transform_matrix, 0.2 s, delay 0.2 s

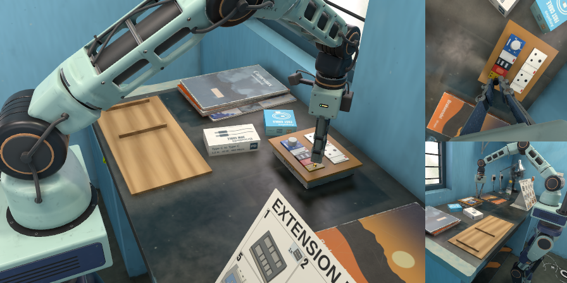R 619 47 90, 0 0 -100, 71 70 0, 15. Base. Camera 63 -614 705, 32 75 -58, 92 -40 0
matrix: -0.700 0.714 0.001 0.619 0.714 0.700 0.001 0.047 0.000 0.002 -1.000 0.090; gripper: 0.015
base: 0.000 0.000 0.000

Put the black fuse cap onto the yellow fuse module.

matrix: -0.700 0.714 0.003 0.618 0.714 0.700 0.001 0.048 -0.001 0.003 -1.000 0.088; gripper: 0.008
